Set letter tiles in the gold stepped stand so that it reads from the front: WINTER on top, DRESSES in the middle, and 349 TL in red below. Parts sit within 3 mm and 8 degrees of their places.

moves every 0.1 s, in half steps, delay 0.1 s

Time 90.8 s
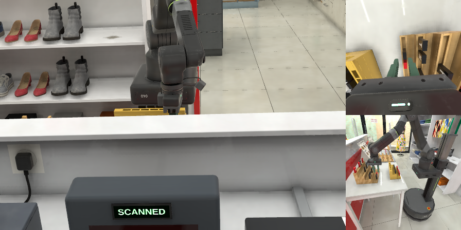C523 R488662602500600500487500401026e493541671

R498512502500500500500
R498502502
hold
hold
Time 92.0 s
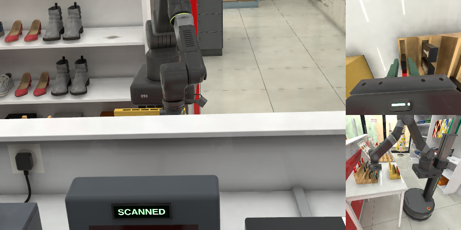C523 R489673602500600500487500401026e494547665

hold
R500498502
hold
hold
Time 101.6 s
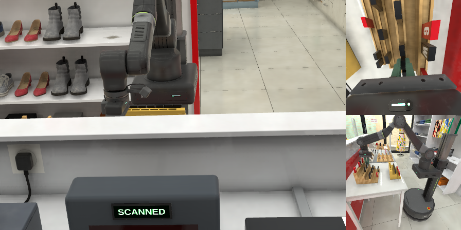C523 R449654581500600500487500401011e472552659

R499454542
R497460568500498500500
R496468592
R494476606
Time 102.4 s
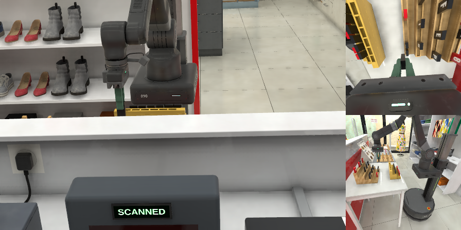C523 R447642614500600499489499401011e472530683

R494492610
R494496612500498500500
R496502610
R496514598502498500500
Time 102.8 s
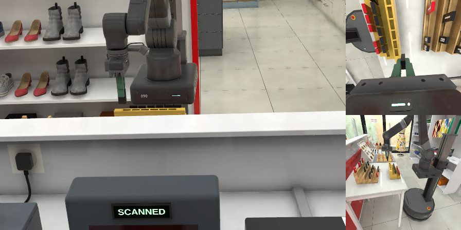C523 R446641638500600499490499401011e473520699

R496530580
R497544552
R499554524
R500552508
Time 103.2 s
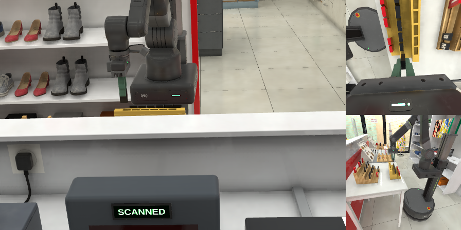C523 R446648653500600500491500400011e472518705

R500540502
R500524502
hold
hold
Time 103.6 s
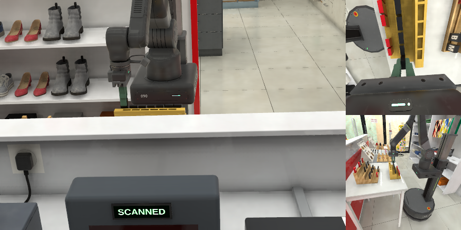C523 R446656653500600500491500400011e471521698

hold
R502506500
R502514500
R500518502
R500516502
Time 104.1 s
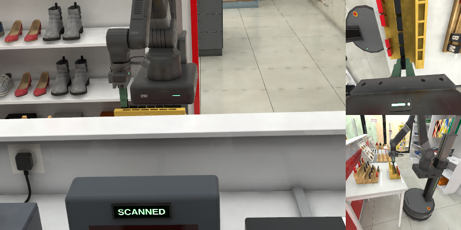C523 R446658653500600500491500400011e471522697

R500516502
R500516500
R500512502
hold
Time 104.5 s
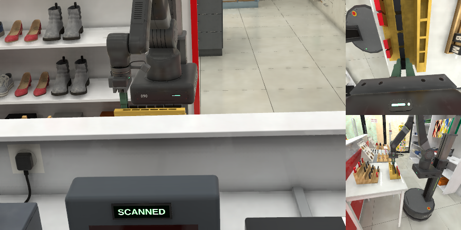C523 R446662653500600500491500400011e470523693

hold
hold
R502498500498500500515
hold
R500500502
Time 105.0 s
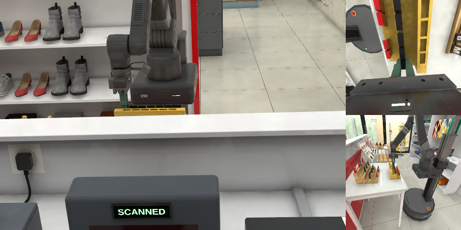C523 R446662653500600500491500400011e470524693

hold
hold
hold
R500494502
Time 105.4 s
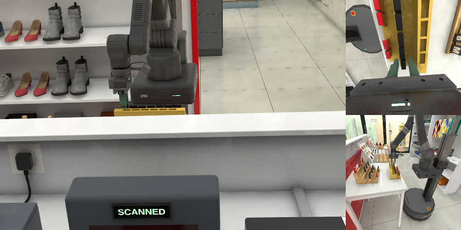C523 R446662653500600500491500400026e470524693

R500480502
R502460500
R502432500
R502408496
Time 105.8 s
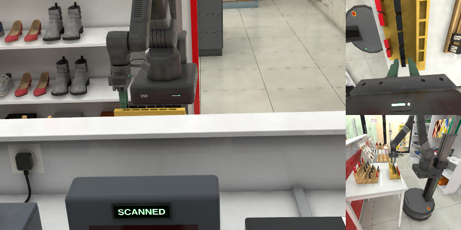C523 R446658653500600500491500400026e470522697

R502396490
R502398478
R505406458502502500500
R509420438
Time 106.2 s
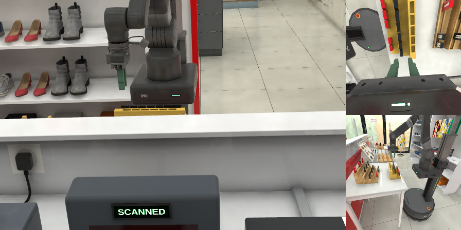C523 R446637650500600499491499400026e474515712

R514444418
R514464404
R514484394500502500500
R514496392
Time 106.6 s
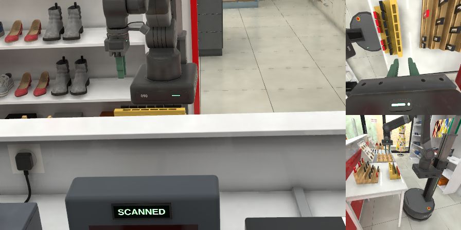C523 R448624633500600500490500401026e475517708

R514504394
R514508396
R514514396
R514516396498502500500
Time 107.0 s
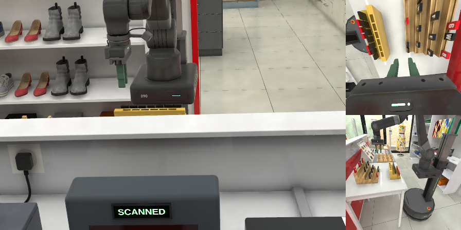C523 R451624610500600501489500401026e475525690

R516518398
R516520398498502500500
R514522398
R512526400
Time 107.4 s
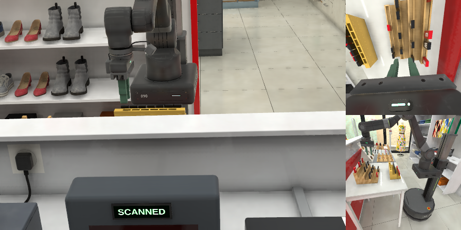C523 R454628587500600500488500401026e475538672

R512528414
R509530432
R507534462
R502536488
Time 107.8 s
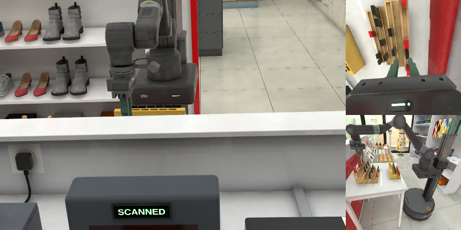C523 R456635568500600500488500401026e476555657

R500520502
hold
R500498502500502500500
hold
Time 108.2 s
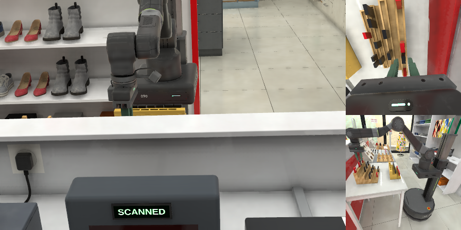C523 R456640567500600500487500401026e476558655

R500500502
hold
hold
R500512502
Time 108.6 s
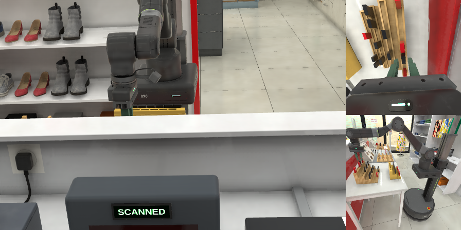C523 R456640566500600500487500401026e476559654

R500528502
R500534502
R500530502
R500518502
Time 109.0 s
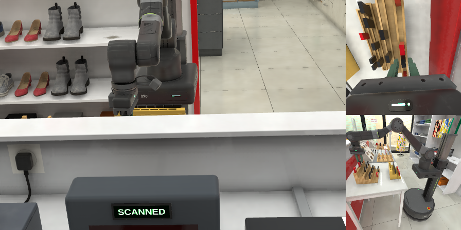C523 R456645566500600500487500401026e476560653

hold
hold
R500498502500500500481
hold
hold
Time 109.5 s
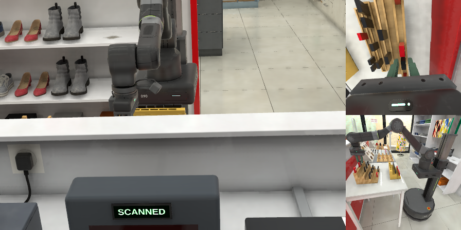C523 R456647566500600500487500401026e476561653

hold
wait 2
R500496502
R500480504498500500504
R502462508
